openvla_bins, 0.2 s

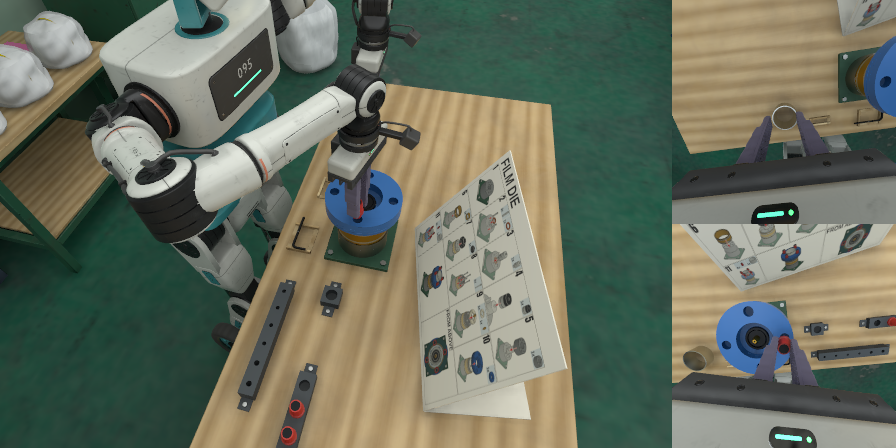R 41 -36 815, 3 61 79, -50 70 -52, 22. L 83 -279 1018, 3 62 79, -25 77 -59, 46. Base. Camera 824, -3 -61 -79

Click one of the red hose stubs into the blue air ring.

129 133 132 127 128 128 1 128 128 128 128 128 128 91 128 128 128
